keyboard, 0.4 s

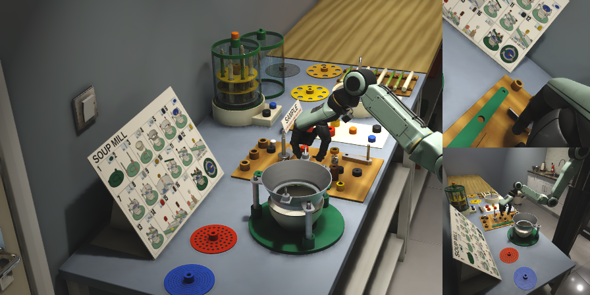R 192 990 1690, -3 100 0, -94 -3 34, 21, tips 20 28 149, 20 84 150, 8 52 89, -14 49 80. Base. Camera 1059, -3 49 87, 100 6 0

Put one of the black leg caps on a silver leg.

> d2 f11 w4
